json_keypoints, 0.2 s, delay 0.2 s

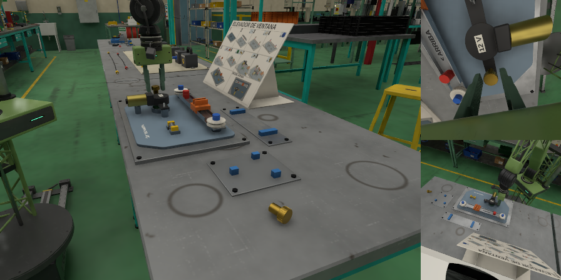R 672 209 68, 0 0 -100, -72 -69 0, 35. Base. Camera 1150 -559 301, -32 85 -42, 94 35 -1
{"arm": {"points": [672.0, 209.2, 187.7, 692.4, 228.4, 67.7, 652.3, 190.1, 67.6]}, "base": [0.0, 0.0, 0.000]}

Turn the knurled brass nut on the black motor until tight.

{"arm": {"points": [672.2, 209.0, 187.7, 676.2, 236.7, 67.8, 668.5, 181.8, 67.6]}, "base": [0.0, 0.1, 0.000]}
